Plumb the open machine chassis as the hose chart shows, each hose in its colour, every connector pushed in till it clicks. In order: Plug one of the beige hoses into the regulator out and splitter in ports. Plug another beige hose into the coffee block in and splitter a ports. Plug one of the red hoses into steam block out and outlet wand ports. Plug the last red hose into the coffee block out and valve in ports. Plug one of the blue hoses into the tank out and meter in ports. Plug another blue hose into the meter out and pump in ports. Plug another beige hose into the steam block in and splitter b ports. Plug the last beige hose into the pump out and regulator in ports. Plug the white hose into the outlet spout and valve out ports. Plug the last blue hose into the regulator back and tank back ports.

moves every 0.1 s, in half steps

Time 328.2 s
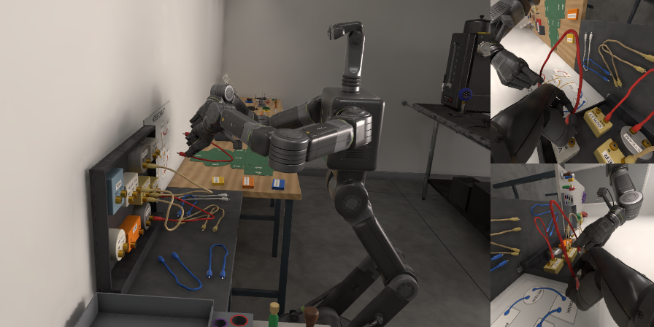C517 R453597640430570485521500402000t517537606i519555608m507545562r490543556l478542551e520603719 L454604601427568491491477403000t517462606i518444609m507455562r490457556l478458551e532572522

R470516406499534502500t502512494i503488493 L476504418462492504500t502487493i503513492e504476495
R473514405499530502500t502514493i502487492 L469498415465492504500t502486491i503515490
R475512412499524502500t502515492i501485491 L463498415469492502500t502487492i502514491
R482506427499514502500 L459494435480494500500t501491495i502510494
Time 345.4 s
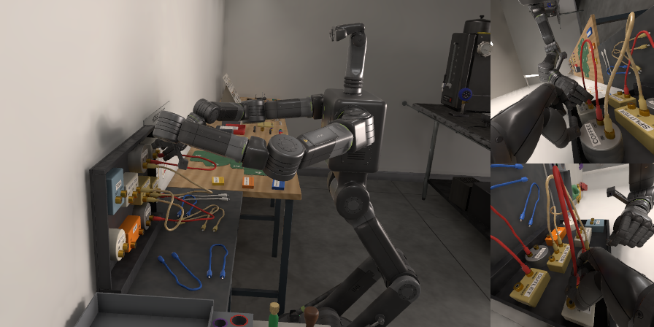C517 R436605600428569500499499400000t519540602i520553603m507545562r490543556l478542551e509579690 L439586575433548557438507422005t517468607i518438608m507457574r490460566l479461560e527578528

R493498502e498484499
R496498502
Rt502515494i503485491
R499496502t502516490i503485489
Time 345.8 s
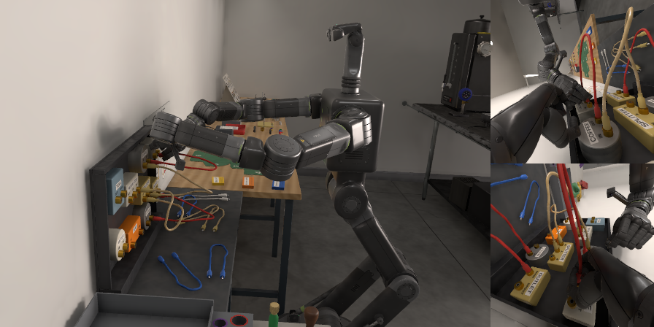C517 R435606600428569501498500400000t518543604i520550606m507545562r490543556l478542551e508577690 L437587575433548557438507422005t517468607i518438608m507457574r490460566l479461560e527578528

Rt503517489i504484488
hold
hold
hold
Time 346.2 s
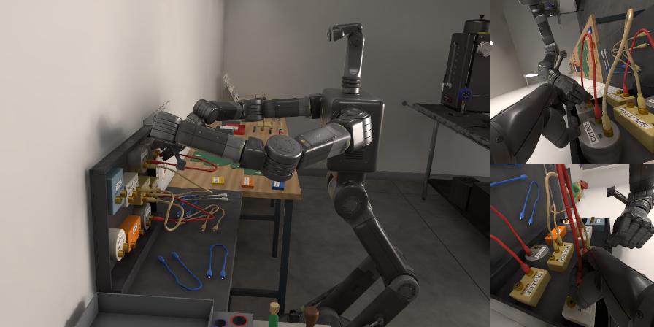C517 R436605600428569501498500400000t518543604i519550607m507545562r490543556l478542551e508577690 L438587575433548557438507422005t517468607i518438608m507457574r490460566l479461560e527578527

Rt503516490i504485489
Rt502512493i503488492 L506498505t500503500i500497500
L522500514t500504500
Rt503514492i503486490 L539504524498496499500
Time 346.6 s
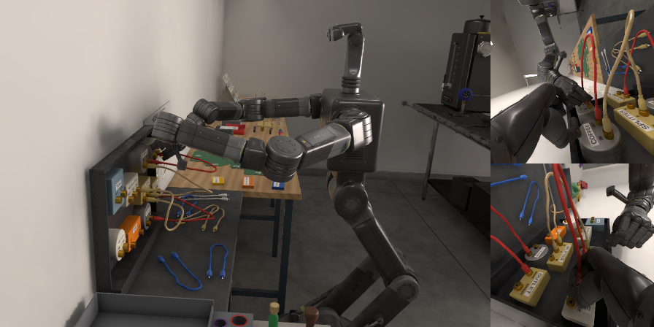C517 R436605600428569501498500400000t517542604i519550607m507545562r490543556l478542551e508577690 L439587576433548557438507422009t517470607i518436608m507457574r490460566l479461560e529579526

Rt503516490i504484488 L554508535494484495500e558508448
Rt503518489i504483487 L565512540490474493500e568498441
L565512540489468492500e566488447
Rt504516490i504484488 L559510538490466490500e558484458
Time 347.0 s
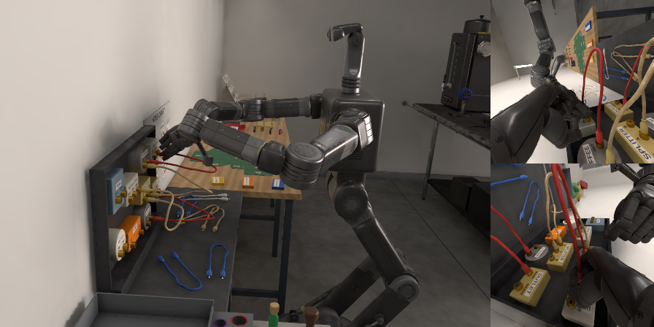C517 R436605600428569501498500400000t517543605i519550607m507545562r490543556l478542551e508577690 L450590582427554542452505412011t517471607i518435608m507457574r490460566l479461560e541579515

Rt503512493i503487491 L554510538492466491500e545478469
L554514538492468491500
L557516537493468490500
L560520540493470490500
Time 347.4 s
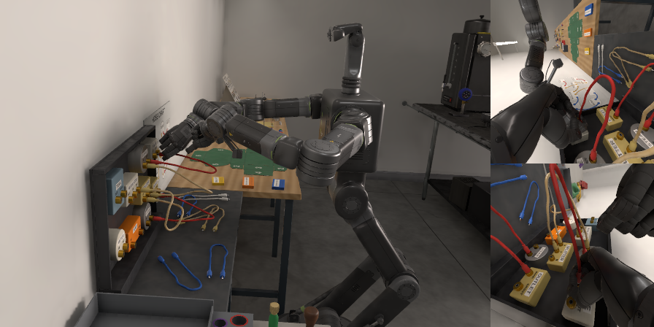C517 R436605600428569501498500400000t517543605i519550607m507545562r490543556l478542551e508577690 L461593589424561521475501403011t517471607i518435608m507457574r490460566l479461560e550574510

Rt503514492i503486490 L554524535496478492500
Rt503513492 L541526528
Ri503487491 L524518515500496497500
hold
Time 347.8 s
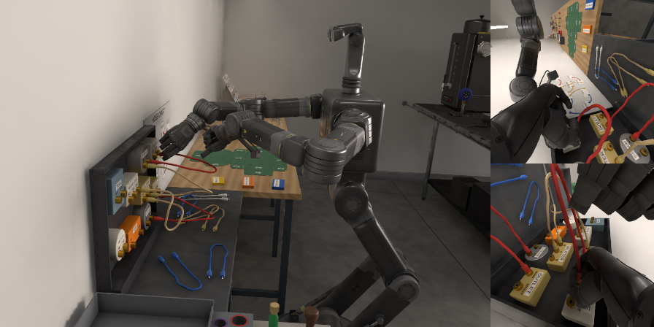C517 R436605600428569501498500400000t517543605i519551608m507545562r490543556l478542551e508577690 L470599594424564512485500401011t517471607i518435608m507457574r490460566l479461560e552573509

hold
Rt503515491i503485489
Rt504516489i504484487
Rt504518488i504482486 L502506504
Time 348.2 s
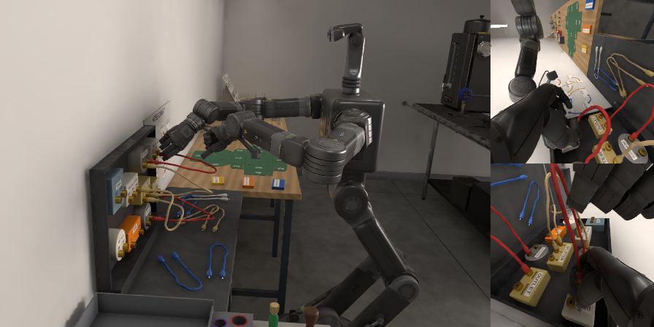C517 R436605600428569501498500400000t517543605i520550607m507545562r490543556l478542551e508577690 L470599594424564512485500401011t517471607i518435608m507457574r490460566l479461560e552573509

Rt503515491i503485489 L500522503
Rt503513493i503487491 L502532501
L500530500
Rt503515491i503485489 L499518502
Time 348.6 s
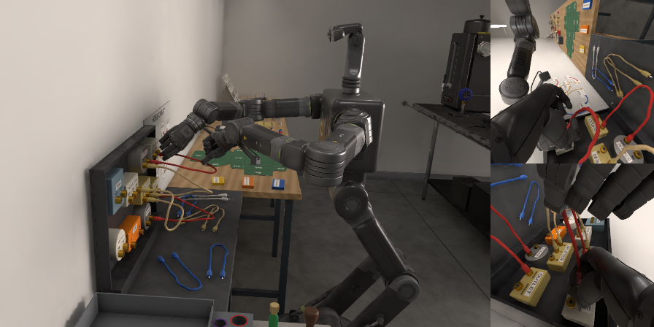C517 R436605600428569501498500400000t517542605i519550608m507545562r490543556l478542551e508577690 L469604594424564512485500401011t517471607i518435608m507457574r490460566l479461560e553575509

Rt504517489i504484487 L500506503
Rt503515491i503485489
Rt504516489i504484487 L503498502
Rt504518488i504482486
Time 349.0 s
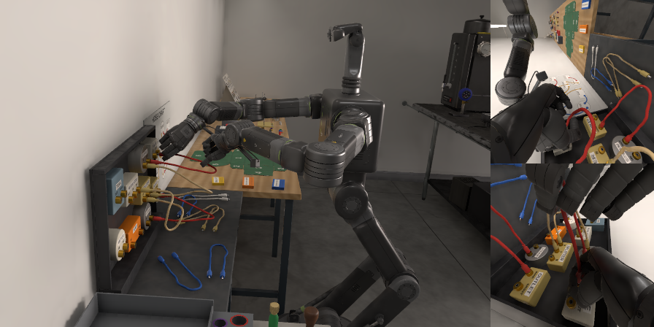C517 R436605600428569501498500400000t517543605i519550608m507545562r490543556l478542551e508577690 L469606594424564512485500401011t517471607i518435608m507457574r490460566l479461560e552575509

Rt504517489i504484487 Lt500497500i500503500
Rt503514492i503486490 Lt500495500i500505500
Rt504516490i504484488 Li500505500
Rt504517488i504483486 Li501505500
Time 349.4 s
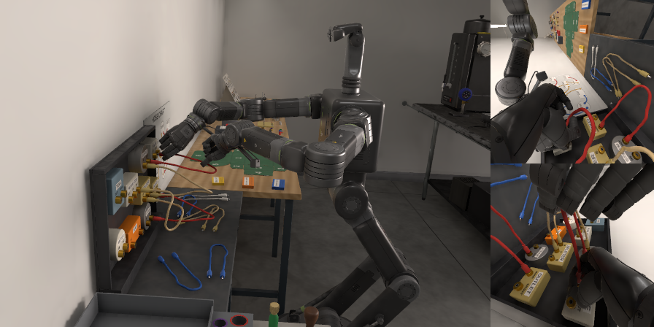C517 R436605600428569501498500400000t517543605i519550608m507545562r490543556l478542551e508577690 L469606594424564512485500401004t517467607i518439608m507457574r490460566l479461560e553575509

Rt504518488i504482486 Lt500498500i501505500
Li501505500
Lt500498500i500505500
Lt500497500i500505500
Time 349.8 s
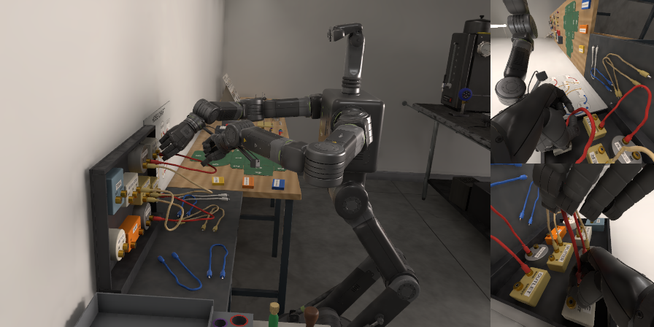C517 R436605600428569501498500400000t517543605i520550608m507545562r490543556l478542551e508577690 L469606594424564512485500401000t517465607i519445608m507457574r490460566l479461560e553575509

Lt500497500i500505499
Rt504517489i504484487 Lt500496499i501506498
Rt503513492i503487490 Lt500495499
Lt500496497
Rt503515491i503485489 Lt501490494i502510493m500500497r500499498l500500498
Rt503514491i503486489 Lt502484490i504515489r500500497
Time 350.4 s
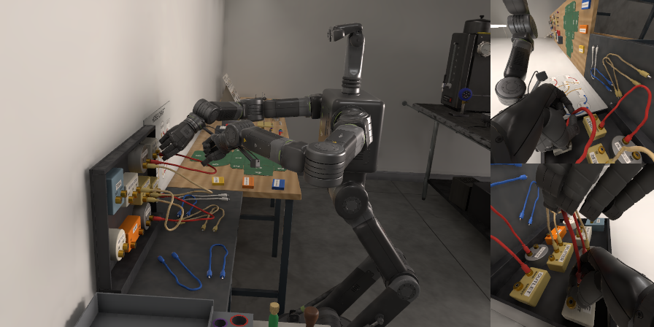C517 R436605600428569501498500400000t517542605i519550608m507545562r490543556l478542551e508577690 L469606594424564512485500401000t518464607i519448609m507457574r490460565l479461559e553575509

Rt503515491i503485489 L500498503t502483489i503516488m500500497r500500497l501500497
Rt504517489i504484487 L499498504t502483490m500500497r500500497
Rt504519487i504482485 L498498503m500500497r500500497l501499497
Rt503515491i503485489 L498498503m500500497r500500497
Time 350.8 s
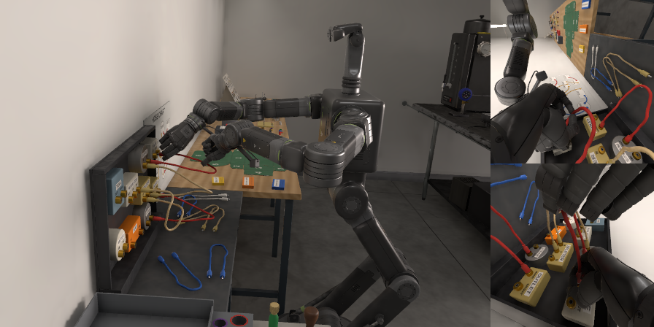C517 R436605600428569501498500400000t517543605i519550608m507545562r490543556l478542551e508577690 L469606594424564512485500401000t518463606i519448608m507457569r490460561l479461556e552575509

Rt503513492i503487490 Lm500500497r500500497l500500498
Lm500500497r500499497l500500498
Lm500500497l500500498
Lm500500497r499499498l500499498
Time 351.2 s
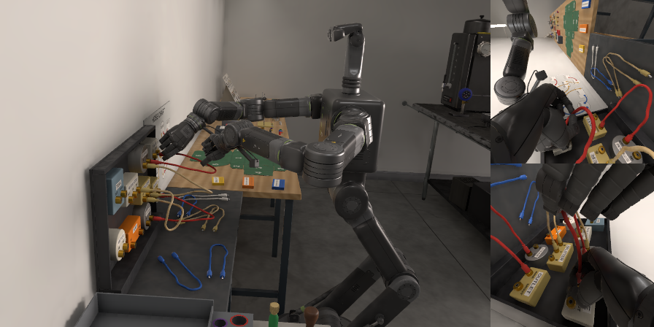C517 R436605600428569501498500400000t516542605i519550608m507545562r490543556l478542551e508577690 L469606594424564512485500401000t518463606i519448608m507457566r491459558l479460553e552576509

R502500501t503512493i503488491 Lm500499498
R502504501i503488492 Lr499499499l500499499
R499506502t503511494i503489492 L500500503m500499499l500499499
R496506502 L496500502r500499499
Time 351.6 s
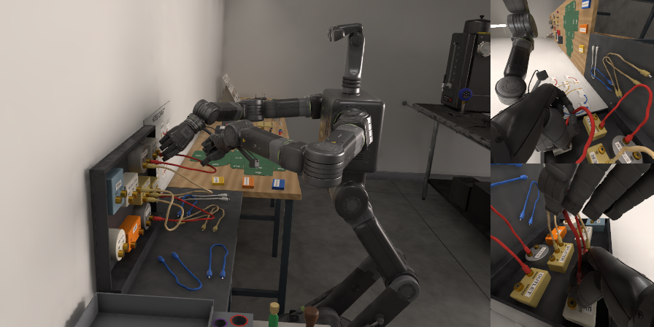C517 R436606599428569501498500400000t516542605i519550608m507545562r490543556l478542551e508578690 L469606594424564512485500401000t518463606i519448608m507456563r490458557l478459551e552576509

R493502502 L493500502r500499499l500499499
R493500502t503513493i503487491e499488494 L490498503
R492500504t503514492i503486490 L492498504
Rt503514491i503486489
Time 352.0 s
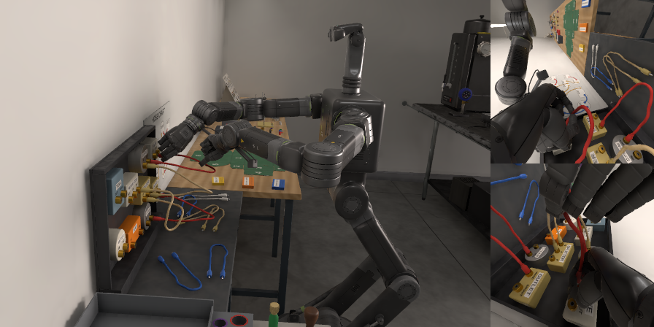C517 R435606599428569501498500400000t517542605i519550608m507545562r490543556l478542551e508576689 L467606594424564512485500401000t518463606i519448608m507455563r490457556l478458551e551576509

hold
hold
R498500506
R499502504 L499500502
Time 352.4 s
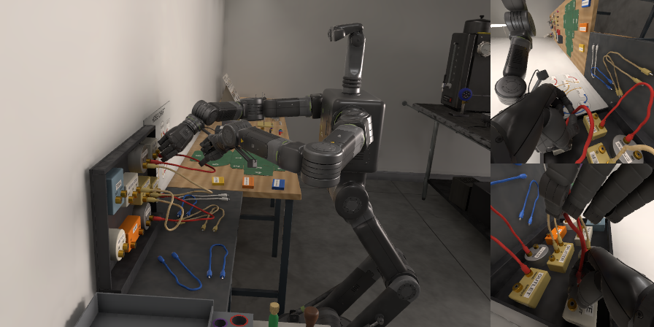C517 R435606599428569501498500400000t517542605i520550608m507546562r490543556l478542551e508576689 L467606594424564512485500401000t518463606i519448608m507455563r490457556l478458551e551576510

R498502506
hold
R495502506
R494502505e498488493
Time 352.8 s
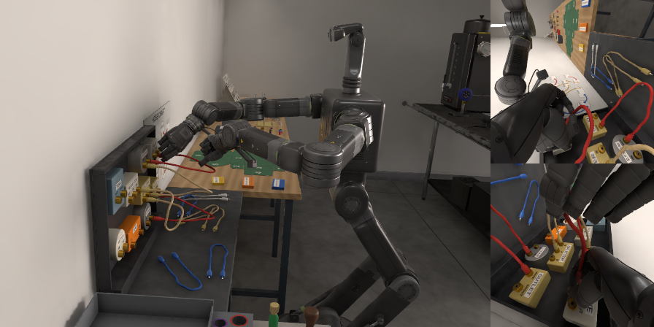C517 R435606599428569501498500400000t517542605i520550608m507546562r490543556l478542551e508577689 L467606594424564512485500401000t518463606i519448608m507455563r490457556l478458551e551576510

hold
hold
Ri503486490
hold
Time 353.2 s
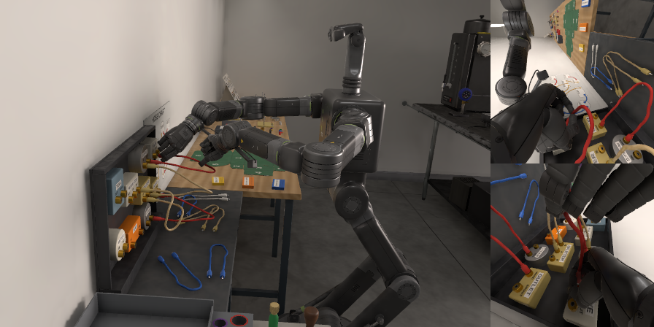C517 R435606599428569501498500400000t517542605i520550608m507546562r490543556l478542551e508575689 L467606594424564512485500401000t518463606i519448608m507455563r490457556l478458551e551576510

hold
hold
hold
hold
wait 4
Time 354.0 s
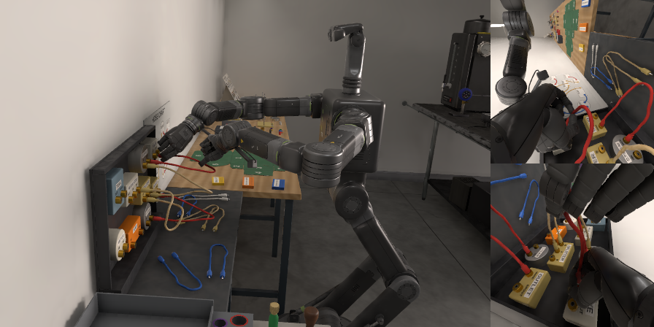C517 R435606599428569501498500400000t517542605i519550608m507546562r490543556l478542551e508575689 L467606594424564512485500401000t518463606i519448608m507455563r490457556l478458551e551576510

hold
hold
hold
hold
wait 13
